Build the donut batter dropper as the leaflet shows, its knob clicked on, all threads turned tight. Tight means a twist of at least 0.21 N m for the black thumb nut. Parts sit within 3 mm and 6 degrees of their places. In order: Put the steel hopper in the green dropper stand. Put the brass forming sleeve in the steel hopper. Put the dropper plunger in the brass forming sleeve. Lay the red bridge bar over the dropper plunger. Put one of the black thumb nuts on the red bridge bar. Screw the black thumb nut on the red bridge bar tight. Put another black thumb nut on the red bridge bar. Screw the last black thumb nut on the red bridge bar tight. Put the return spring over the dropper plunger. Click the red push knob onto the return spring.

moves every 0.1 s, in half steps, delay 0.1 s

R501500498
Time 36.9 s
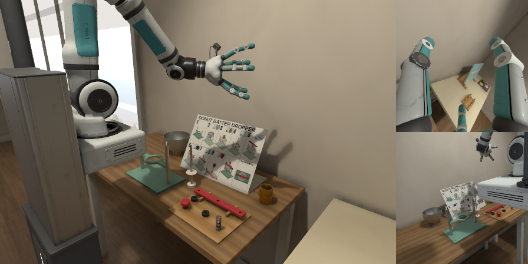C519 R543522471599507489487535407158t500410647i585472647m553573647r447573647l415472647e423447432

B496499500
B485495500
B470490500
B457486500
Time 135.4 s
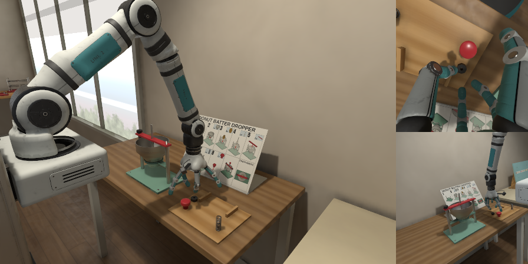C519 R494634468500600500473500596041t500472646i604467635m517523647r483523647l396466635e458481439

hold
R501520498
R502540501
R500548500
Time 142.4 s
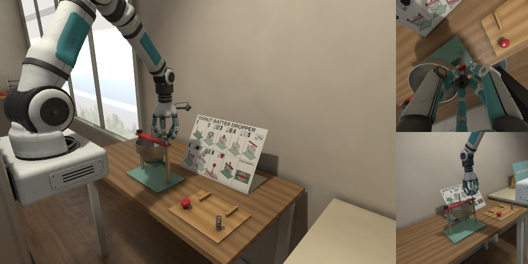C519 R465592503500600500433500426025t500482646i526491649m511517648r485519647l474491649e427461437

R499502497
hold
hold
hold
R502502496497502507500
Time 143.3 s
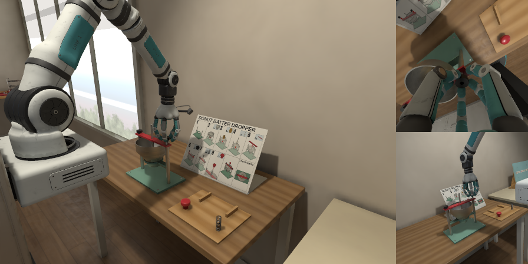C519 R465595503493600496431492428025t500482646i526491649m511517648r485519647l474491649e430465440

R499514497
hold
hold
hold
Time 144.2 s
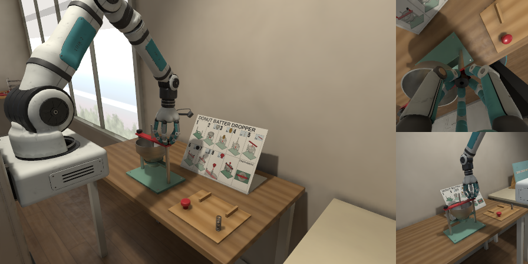C519 R465597503494600496431493428028t500481646i525492649m512518648r485519647l475492649e431465441

R496496498505496494500t500499500i503499500m501501500r499501500l497499500
R493494497506494492500t500497500i504498500m502502500r498503500l496498500
R492496498506496492500t500493499i504499499m504505499r497504499l496499499
R496496498503498495500t500492500i500500499r499503499l500500499
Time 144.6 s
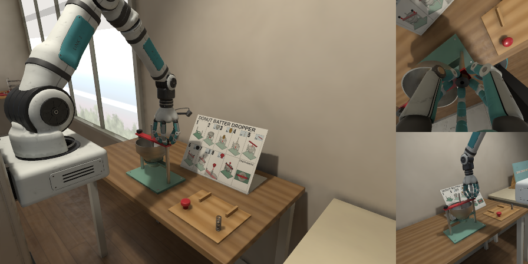C519 R464597503499600499433499426032t500478646i528490649m513519648r483521647l472491649e428463439

Ri498501498m502502499r501501499l502501498
Rt500498501i497501499r502499500l503501499
hold
Rt500501500
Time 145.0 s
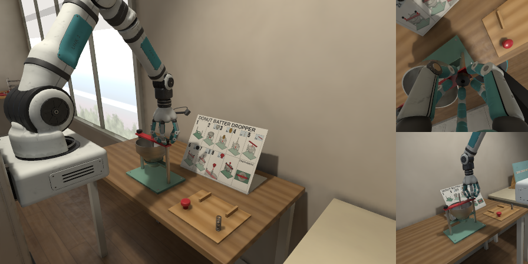C519 R464597503500600500433500426039t500472647i526491647m516522647r484522647l474491647e428463439

hold
Rt500503500i496501500m498497500r502497500l504501500
Rt500505500i495502500m497496500r503496500l506502500
Ri494502500m497496500r503496500
Rt500505500i494502500m497495500r503496500l506502500
Rt500505500i494502500m497495500r503496500l506502500
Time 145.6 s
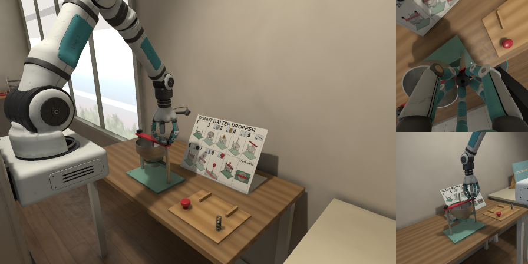C519 R464597503500600500433500426029t500478647i521493647m513518647r487518647l479493647e428463439

R499500497t500505500i499501499m500499500r503496500l506502500
R499500497500522500500t500500499r500500499
R499502497500564500500t500507496i487505493m493489494r507491494l511504494
R500502496502594501500t500514492i476508487m485481487r512483488l520506487
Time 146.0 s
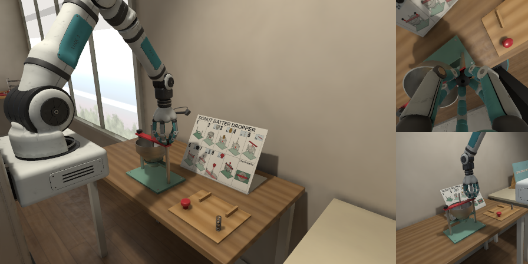C519 R464597503500600500424500435027t500479647i521493647m514518647r488517647l482495648e428463439

R500500496502604501500t500517490i472510483m482478483r514480485l524507483
R500498496500604500500t500518490i472512482m482477482r515479484l526507482
R499498497500604500500r516480484
R497498496500604500500t500518490l527506482
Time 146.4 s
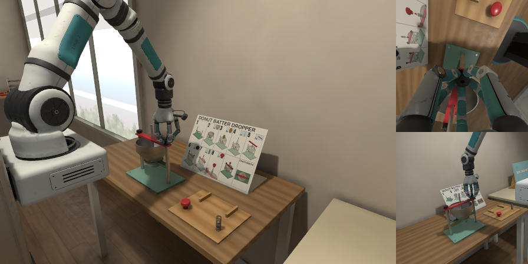C519 R464597503500600500401500516022t500481646i518492647m512516647r488514646l483495647e428463439

R497498496500604500500
R497498496500602500500
R497498496502602501500
R496498498502604501500
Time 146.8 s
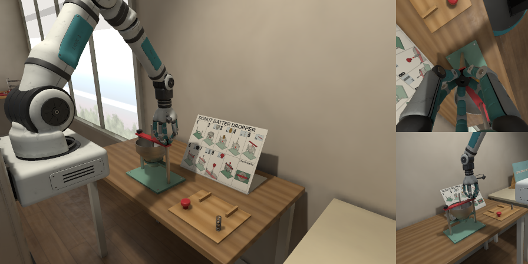C519 R464597503501600500434501575022t500481646i518492647m512516647r488514646l483495647e428463439

R496498498500604500500
R496498498500604500500i474513482m483478482r517482484l527505481
R498498499502604501500
R498498499502604501500
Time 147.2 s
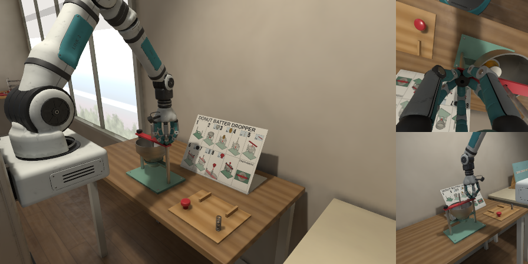C519 R464597503500600500516500599022t500481646i518492647m511516646r488514646l483495647e428463439

R497498501502604501500
R497498501502604501500
R497498501500604500500
R497498501500602500500m484478483r519482485
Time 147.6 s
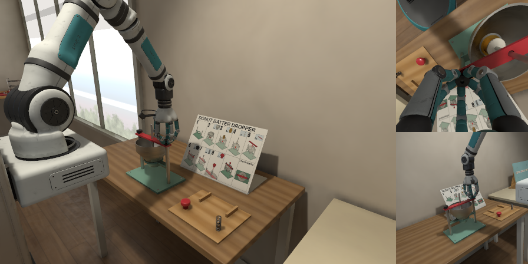C519 R464597503500600500575500566022t500481646i518493647m511516646r488514646l483495647e428463439

R497498501502602501500
R499498502503604499500
R499498502501604498500
R499498502500604500500
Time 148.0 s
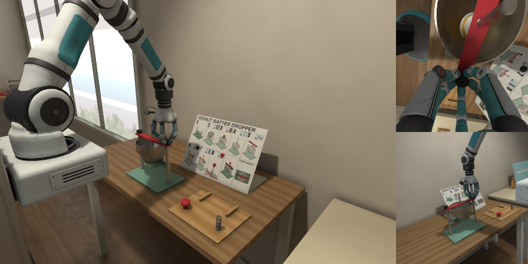C519 R464597503500600500599500485022t500482646i518493647m511517647r487515646l483495647e428463439

R500498500502604501500i475512483r520482484l528504481
R500498500502604501500
R500498500500604500500
R500498500500604500500
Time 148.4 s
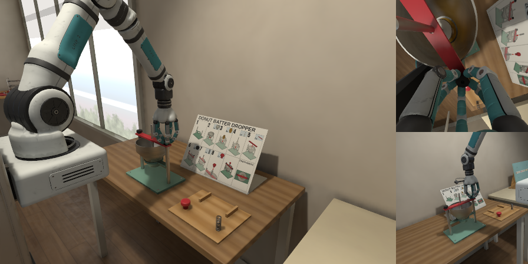C519 R464597503500600499559500419023t500482646i518493647m511517647r488515646l483495646e428463439

R501498498503604499500
R501498498503604499500
R501498498500602500500
R501498498500580500500
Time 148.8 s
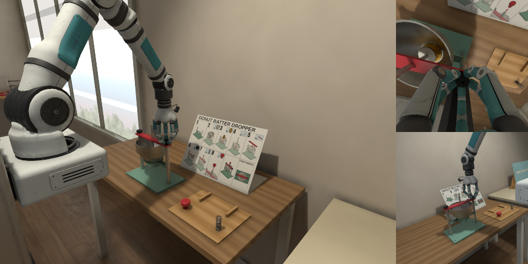C519 R464597503500600500495500400023t500482646i519493647m511517647r488515646l483495646e428463439

R501498498500538500500
R499498497502510501500t500514492i478512486m486479485r518484486l525503484
Rt500511494i482511489m488482488r516488489l521501488
Rr515488490
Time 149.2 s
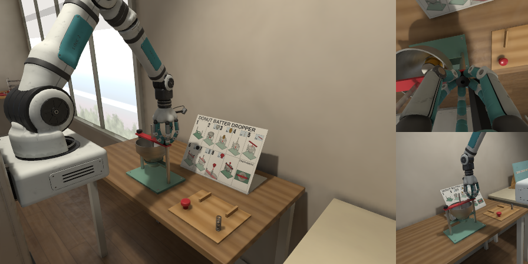C519 R464597503500600500468500405023t500482646i519493647m512517647r488515646l483495646e428463439

Rt500506497i490506495m493491495r508494495l511501495
R501498498500500500500t500501500i499500500m499500500r500499500l500501500
Rt500500499i500500499m500501500r499500500l499500500
Rt500500499i500500499
R500500496t500499499i500500499m500500499r500500499l500499499
Rt500499500i501500500m500500499r500501499l500499499
R499500497500478500500t500496500i504499500m502503499r498504499l497498499
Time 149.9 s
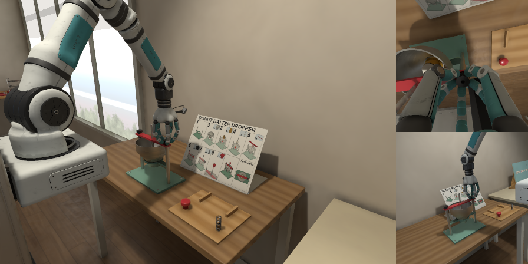C519 R464597503500600500468500405027t500479646i521492647m513518647r487517646l481495647e428463439

R499498497500436500500t500496500i504499500m503503500r498504500l496498500
R501498498500406500500t500498500l497499500
R502498496500398500500m501501500l497499500
R500498496500396500500t500500501
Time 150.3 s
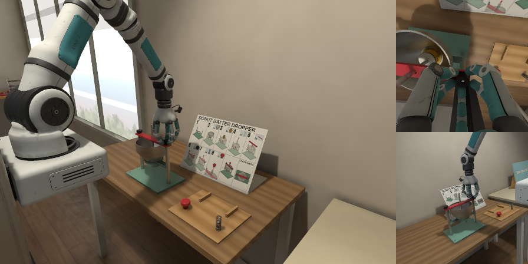C519 R464597503500600500519500402035t500476646i524491647m515521647r485520646l478493646e428463439

R499498497500396500500t500499501i500501500
R501498498502396501500
R501498498502396501500
R500498496500398500500
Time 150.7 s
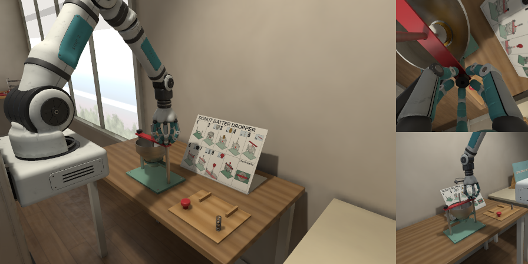C519 R464597503500600500588500452035t500475647i525492647m515521646r485520646l476492646e428463439

R500498496500398500500m500499500
R499498497500396500500
R501498498500396500500
R501498498500396500500
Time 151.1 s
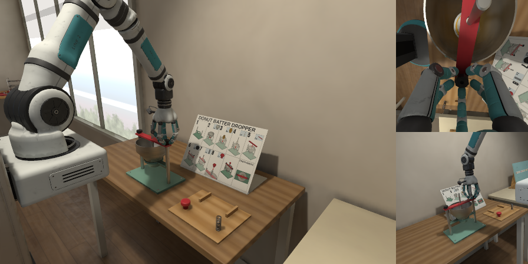C519 R464597503500600500596500528035t500475647i525492647m515520646r485520646l476492646e428463439

R499498497500396500500
R499498497500398500500
R500498496500398500500
R502498496500396500500
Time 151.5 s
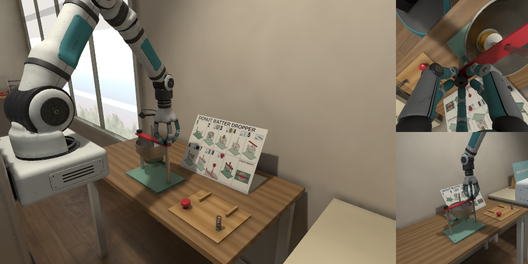C519 R464597503500600500557500582035t500475647i525492647m515520646r485520646l476492646e428463439

R501498498500396500500
R499498497500396500500
R499498497500396500500
R501498498500398500500
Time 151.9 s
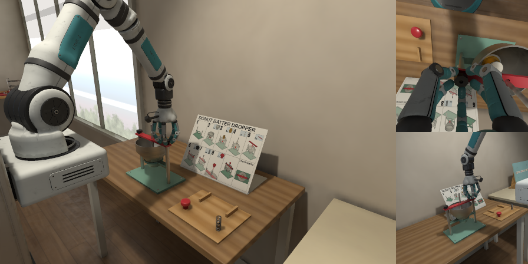C519 R464597503500600500482500598035t500475647i525492647m515520646r485520646l476492646e428463439

R501498498500398500500
R500498496500396500500
R500498496500396500500
R499498497502396501500
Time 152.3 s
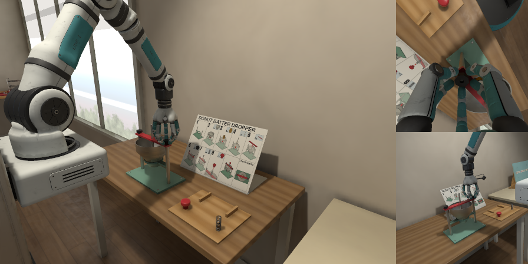C519 R464597503500600499418500557035t500475647i525492647m515520646r485520646l476492646e428463439

R499498497502396501500
R501498498501398498500
R501498498501398498500
R499498497500396500500
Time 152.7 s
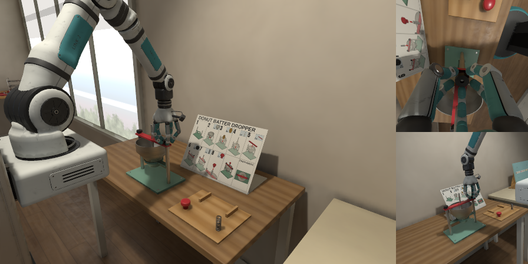C519 R464597503500600500404500473035t500475647i525492647m515520646r485520646l476492646e428463439

R500498496500396500500
R502498496500420500500
R502498496500462500500
R499498497
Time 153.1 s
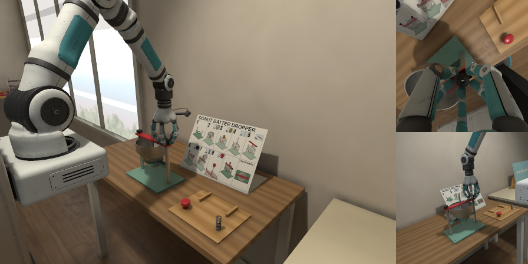C519 R464597503500600500433500426035t500475647i525492647m515520646r485520646l476492646e428463439

hold
hold
Rt500504500i496501499m498498500r502498500l503501500
R502498496500508500500t500505500i494502499m497496500r503497500l504501500
R502498496500544500500t500505500
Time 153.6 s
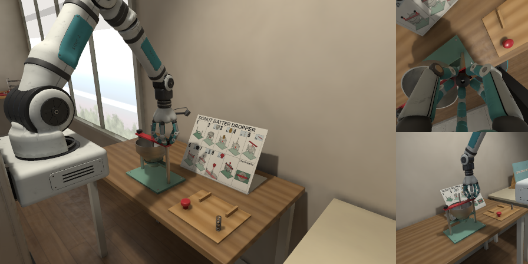C519 R464597503500600500431500427030t500478647i522493646m514519647r486519646l478493646e428463439

R499498497502582501500t500505500i495501500m497496500r503497500l504501500
R499498497502600501500t500500499i501500500m500500499r502496500l504501500
R499498497500604500500t500500499m500501499r502496500l504501500
R499500497500604500500r499500500l504502500
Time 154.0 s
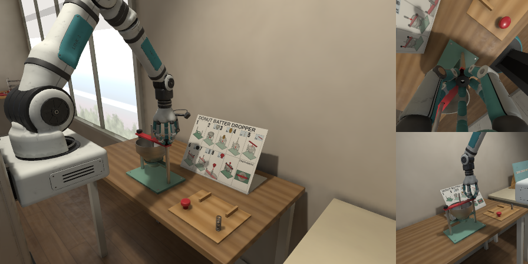C519 R464597503500600500402500478028t500479647i521493647m514518647r488517647l481494647e428463439

R499500497500604500500t500507497i492503497m495494497r503495497l505502497
R500498496500604500500t500514494i481507491m489486492r509487492l514504492
R498498495500604500500t500520490i473510484m484479486r515480485l522506485
R497498496500604500500t500521488i473510482m485479484r516479483l524506483
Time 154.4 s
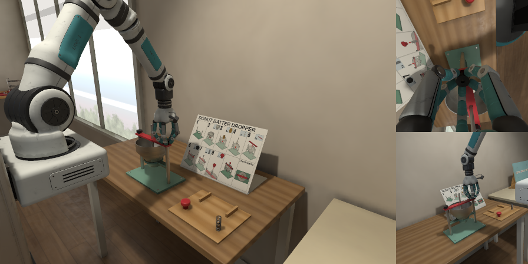C519 R464597503500600500416500553024t500480647i519492647m512516646r488515646l483495646e428463439

R497498496500602500500i475511483m486479485
R496498498502602501500l524505484
R496498498502604501500r516481484
R496496498502604501500t500519489
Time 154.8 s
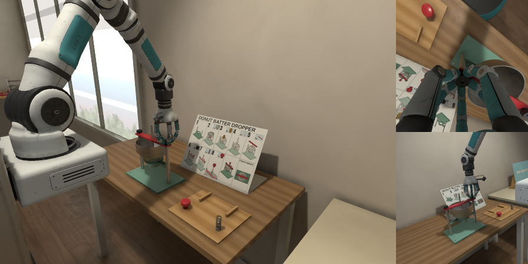C519 R464597503501600500477500597022t500480647i518492646m511516645r488514646l483496646e428463439

R496498498500604500500
R496498498500604500500
R496496500502604501500l525504484
R497498501502604501500
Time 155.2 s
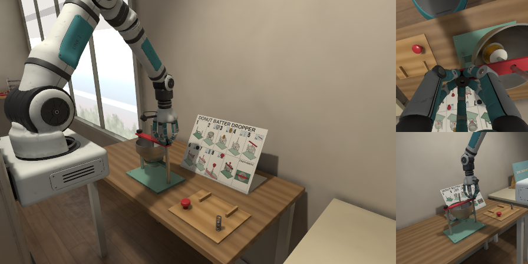C519 R464598503501600500553500585022t500481646i518492646m511516646r488515646l483496646e428463439

R497498501502604501500
R497496501502604501500
R497498501500604500500t500519489i476512484r517481484l525503484
R497498501500602500500
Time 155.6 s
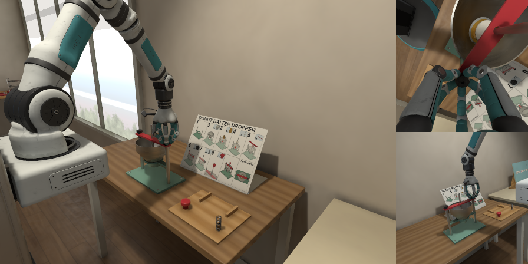C519 R464598503500600500597500522023t500481646i518492646m511516646r488515646l483495646e428464439

R499496502503602499500
R499498502503604499500m486478484l525502484
R499498502500604500500
R499498502500604500500
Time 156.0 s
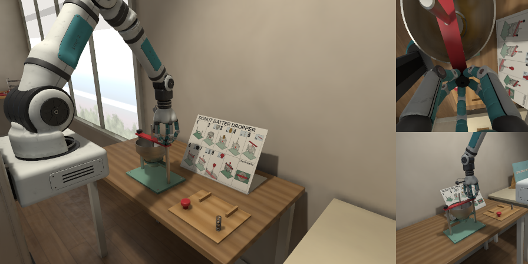C519 R464598503500600500579500439023t500481646i519493646m511516646r488515646l483495646e428464439

R499498502503604499500
R500498500503604499500
R500498500500604500500i476512483r518482484
R502498501500604500500
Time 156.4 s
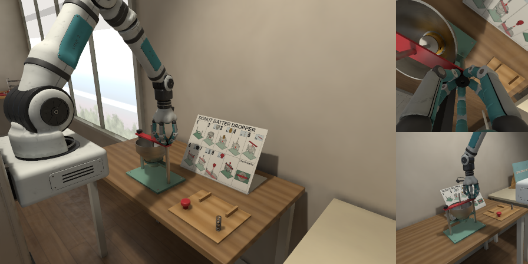C519 R463598503500600500513500401023t500481646i519493646m511516646r489515646l483495646e428464439

R500498500500596500500
R501498498502560501500
hold
hold
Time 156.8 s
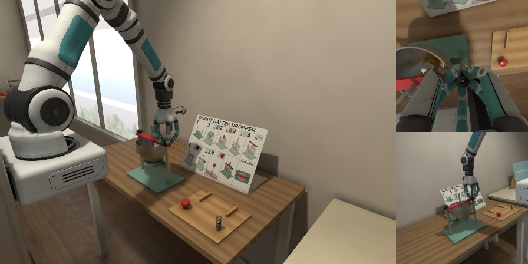C519 R464598503500600500468500405023t500481646i519493646m512516646r489515646l483495645e428463439

Rt500516491i479512486m488480486r516485487l522500487
R501498498500500500500t500510495i486508492m493487492r510491493l513500493
Rt500504499i495503498m497495498r504497498l505500498
Rt500499500i499500500m499500500r500499500l499500500
Ri500500499m500500499r500500499
Ri500500499m500500499r500500499
Rt500499499i501500499r500500499l500499499
R501498498500494500500t500497500i503499500m502502500r499502500l498498500
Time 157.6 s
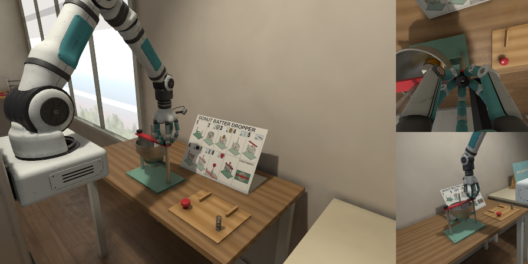C519 R464598503500600500468500405027t500479647i521492646m513518646r487517646l481495646e428464439

R501498498501458498500t500496500i504499500m502502500r498503500l497498500
R499498497501418498500i502499500m503502500
R500498496500400500500t500499500i501500500m501501500
R500498496500398500500
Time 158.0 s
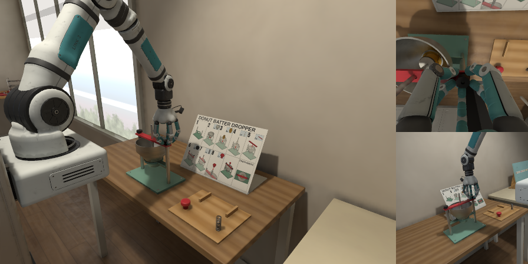C519 R464598503501600500508500400034t500475647i524491646m515520646r485520646l479494646e428463439

R500498496500396500500i500501500l499499500
R499496497500396500500l498499500
R501498498500396500500
R501498498500396500500
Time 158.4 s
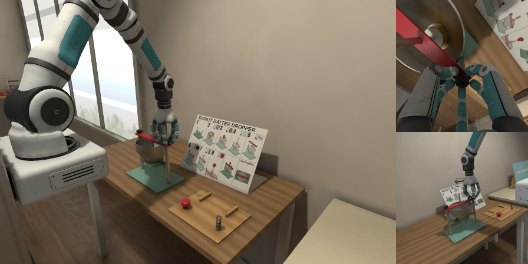C519 R464597503500600500582500443034t500475647i524492646m515520646r485520646l477493646e428463439

R500498496500398500500m500500501l499499501
R500498496500398500500
R499498497500396500500
R501498498500396500500t500499500
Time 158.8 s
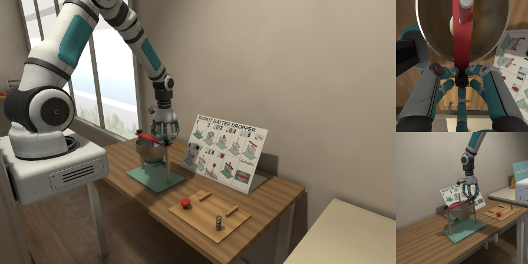C519 R464597503500600500598500518034t500475647i524492646m515521647r485520646l476492647e428463439

R501498498500396500500
R499498497500396500500
R499498497500396500500
R500498496500398500500
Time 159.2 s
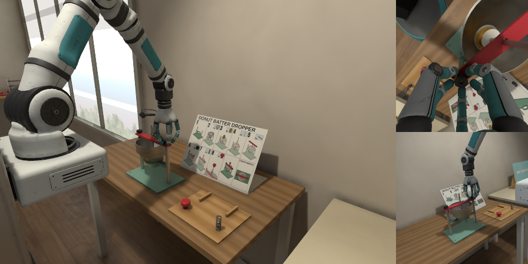C519 R464597503500600500557500582035t500474647i524492646m515521647r485520646l476492647e428463439

R502498496500398500500
R501496498500396500500
R499498497501396498500
R499498497501396498500
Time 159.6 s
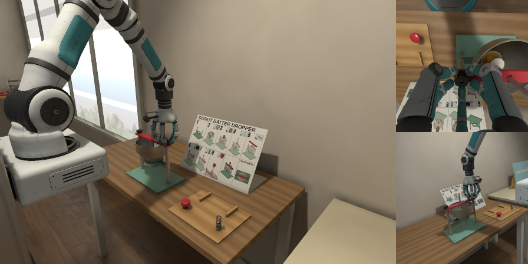C519 R464597503500600500492500600035t500474647i524492646m515521647r485520646l476492647e428463439

R499498497500396500500
R501498498500396500500
R502498496500398500500
R500496496500398500500
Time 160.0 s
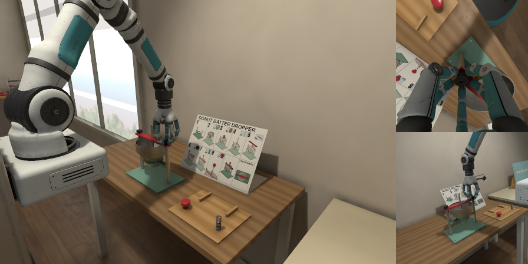C519 R464597503500600500418500558035t500474647i524492646m515521647r485520646l476492647e428463439

R499498497500396500500
R499498497501396498500
R501498498501396498500
R501498498500396500500
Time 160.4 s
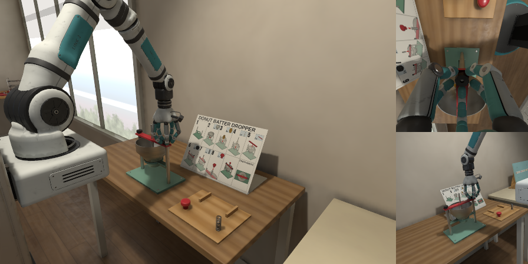C519 R464597503500600500400500493035t500474647i524492646m515521647r485520646l476492647e428463439

R500498496500398500500
R500498496500404500500
R499496497500440500500
hold
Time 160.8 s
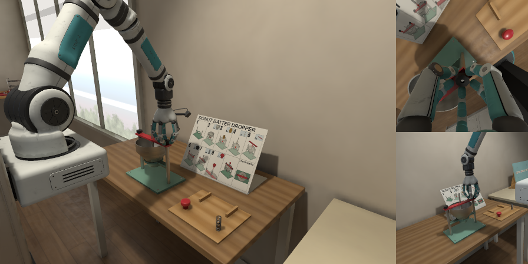C519 R464597503500600500432500427035t500474647i524492646m515521647r485520646l476492647e428463439

R501498498
R502498496500500500500
hold
Rt500502500i499501500m499498500l502501500
Rt500505500i496502500m497495500r502497500l505502500
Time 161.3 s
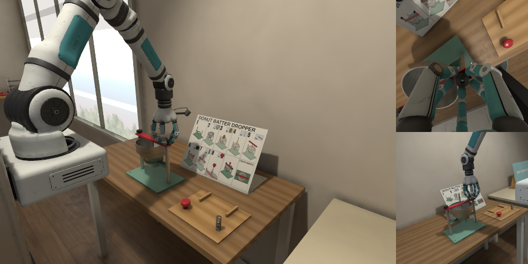C519 R464597503500600500433500426034t500475647i524492646m515520647r485520646l476492647e428463439

R499498497500508500500t500505500m497495500l505502500
R499500497500544500500t500505500i496502500m496495499r503497500l506502499
R501500498502582501500t500505500i495502500m499500499r503497500l506502499
R499498497502600501500t500500499i501500500r503497501l503501500
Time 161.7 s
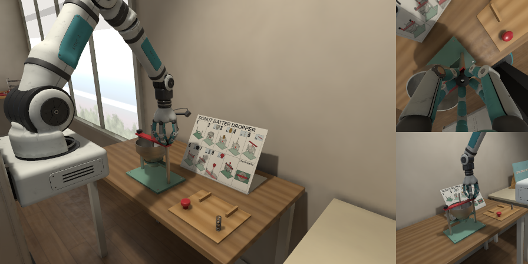C519 R464597503500600500413500451027t500480647i520493647m514518648r488517646l481494647e428463439

R499500497500604500500t500502499i498501499m497497498r500499500l502500499
R499500497500604500500t500509496i488504494m491488494r506491495l511503494
R500500496500604500500t500517492i478508488m486481488r511484488l520506488
R500498496500604500500t500521488i473510482m484477483r514479483l526509482
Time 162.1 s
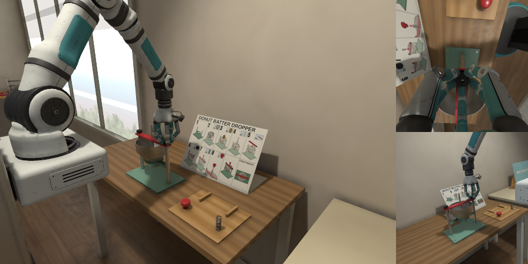C519 R464597503500600500407500537023t500480647i519494646m511517647r489515646l483494646e428463439

R497498496500602500500m485477483r514480484
R497498496500602500500
R497498496500604500500m487477484l524509483
R496498498502604501500i474508483m487476484
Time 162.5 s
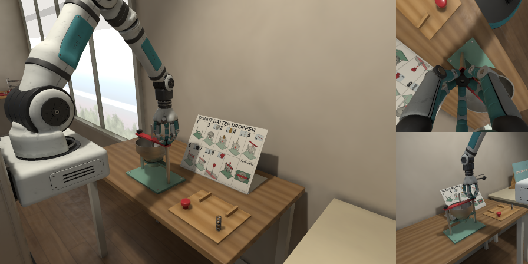C519 R464597503501600500460500591022t500481647i519494646m511516646r489515646l483494646e428463439

R496498498502604501500
R496498498500604500500
R496498498500604500500
R496498498502602501500m488476484r513480485
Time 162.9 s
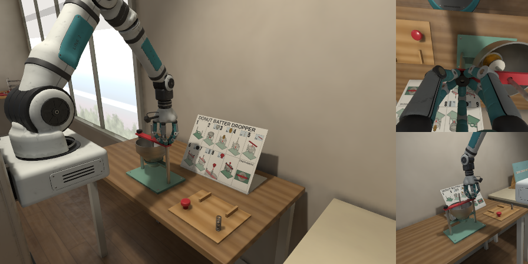C519 R464597503500600500536500593022t500481647i519494646m511516646r489515646l483494646e428463439

R496498498502602501500
R497498501502604501500
R497498501500604500500m489475484
R497498501500604500500
